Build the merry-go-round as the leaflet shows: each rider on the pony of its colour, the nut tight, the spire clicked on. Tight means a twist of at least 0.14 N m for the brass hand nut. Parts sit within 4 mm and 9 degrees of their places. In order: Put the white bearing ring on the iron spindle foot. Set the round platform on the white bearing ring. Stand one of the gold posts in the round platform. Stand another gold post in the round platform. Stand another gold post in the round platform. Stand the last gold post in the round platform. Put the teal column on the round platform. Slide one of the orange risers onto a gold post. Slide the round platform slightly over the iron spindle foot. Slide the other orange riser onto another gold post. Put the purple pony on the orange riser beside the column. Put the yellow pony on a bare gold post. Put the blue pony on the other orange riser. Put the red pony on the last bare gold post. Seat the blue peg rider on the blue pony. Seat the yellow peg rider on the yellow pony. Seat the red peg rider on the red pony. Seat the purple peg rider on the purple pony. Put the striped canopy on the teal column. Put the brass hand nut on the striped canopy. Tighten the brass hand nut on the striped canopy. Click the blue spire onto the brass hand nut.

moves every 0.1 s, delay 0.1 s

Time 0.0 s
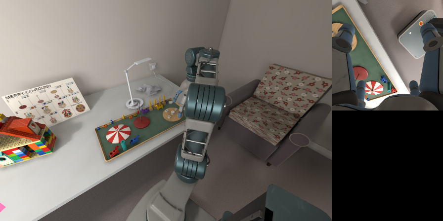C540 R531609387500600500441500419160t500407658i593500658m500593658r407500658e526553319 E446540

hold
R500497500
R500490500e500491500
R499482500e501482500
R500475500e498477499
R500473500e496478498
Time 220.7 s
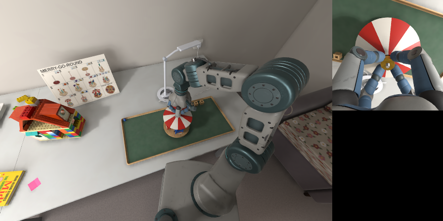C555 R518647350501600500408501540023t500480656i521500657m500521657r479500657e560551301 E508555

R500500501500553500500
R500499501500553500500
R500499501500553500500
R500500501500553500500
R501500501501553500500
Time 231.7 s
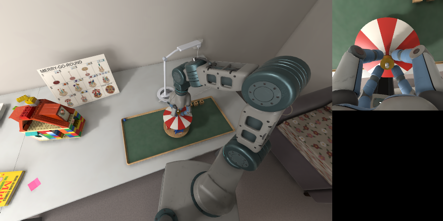C555 R518647350500600500586500449032t500475657i525500657m500526658r475500657e560550301 E508555

R500500500500450500500t500499500
R500500500500447500500
R500500500500447500500
R500500500500448500500
R500500500500448500500i501500500
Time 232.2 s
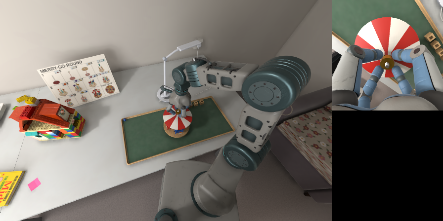C555 R518648350500600500591500540034t500474657i526500657m500527658r474500657e560550301 E508555

R500500500500447500500
R500500500500447500500
R500500500500448500500
R500500500500448499500
R500500500500447499500e501504500
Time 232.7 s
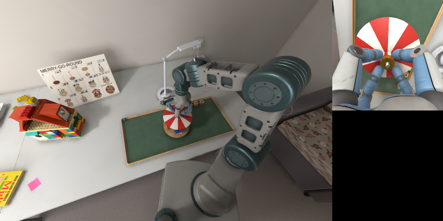C555 R518648350500600500506500600034t500474657i527500657m500527658r474500657e560550301 E508555

R500499500500447500500
R501499499500448500500
R500500500500448500500
R499501500500450500500
R500500500500467500500
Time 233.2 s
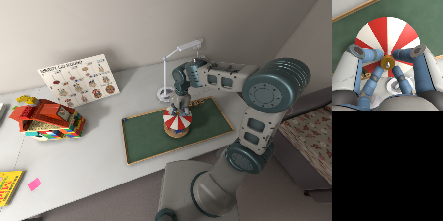C555 R518648350500600500426500567034t500474657i527500657m500527658r474500657e561551301 E508555

hold
hold
hold
R501500500500500500500t500504500i496500500m500494499r504500500
Rr505500500
R500500500t500504500m500495500
